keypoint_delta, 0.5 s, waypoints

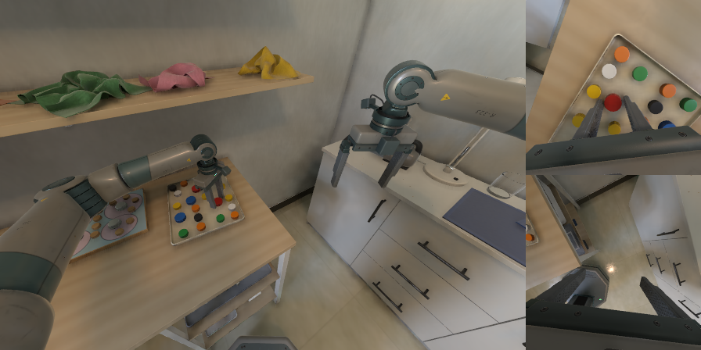R 277 344 371, 0 100 0, 100 0 -1, 128. L -193 562 493, 0 100 0, -38 0 -93, 50. Base. Camera 584, 0 65 76, 100 0 0

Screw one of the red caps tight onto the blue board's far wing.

R500500500 L500496500507500516493500484 B500500500
